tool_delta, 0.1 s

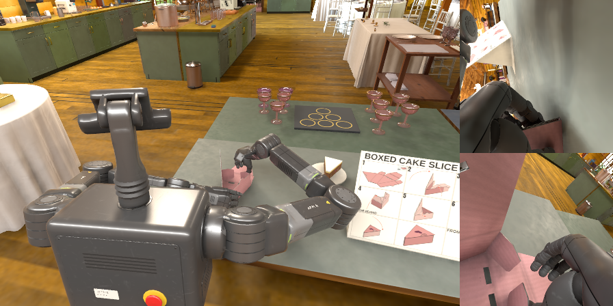R 32 677 925, -8 99 14, -52 -16 84, 39, tips 11 20 124, 21 74 125, 4 74 125, -12 75 122, -28 77 109. L -28 700 754, 35 62 70, -89 0 45, 21, tips 17 -18 124, 21 -53 126, 5 -54 123, -12 -56 120, -28 -88 110. Base. Camera 1508, -2 54 84, 100 3 0

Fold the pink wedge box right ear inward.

R496506505504501491504t514495500i501500500m500499500r500499500l500500500 L501501504500500500485t501459486i497527486m500511494r500501500l500500500 B500500500
